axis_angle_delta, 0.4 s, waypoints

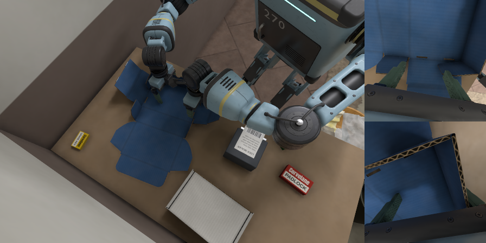R 487 -196 15, -4 16 -99, -93 -37 -2, 109. L 451 -36 76, 0 0 -100, -91 -42 0, 83. Base. Camera 694 263 818, -20 -34 -92, -81 59 -5

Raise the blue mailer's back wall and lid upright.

right position: -0.2 0.0 -1.4; rotation: -0.31 0.94 -0.14 3.0; gripper: 11.0
left position: -0.5 -0.5 0.8; rotation: 0.36 0.35 -0.86 0.4; gripper: 8.6
base: 0.0 0.0 0.0
